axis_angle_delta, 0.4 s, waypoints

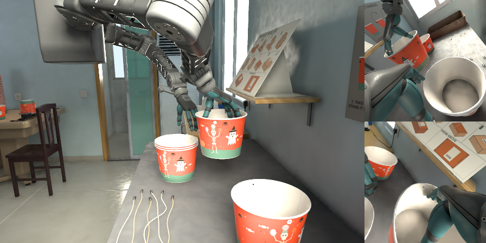R 458 -156 257, 0 0 -100, 97 22 0, 96, tips 8 -25 117, 24 117 119, 4 124 120, -15 123 116. L 396 50 203, 0 0 -100, -26 97 0, 96, tips 15 13 123, 21 -106 124, 4 -106 125, -13 -107 122. Base. Camera 101 -958 453, 26 94 -21, 96 -27 -2

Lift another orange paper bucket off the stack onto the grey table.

right position: 4.5 -6.2 -7.9; rotation: -0.01 -0.05 1.00 8.9; thumb: 0.1 -0.7 -0.4; index: 0.0 -0.1 0.1; middle: 0.1 0.4 -0.2; ring: -0.2 0.4 -0.2
left position: -6.0 -5.5 0.2; rotation: 0.32 0.08 0.95 0.6; thumb: 0.0 0.0 0.0; index: 0.0 -0.1 0.0; middle: 0.0 0.0 0.0
base: 0.0 0.0 0.0
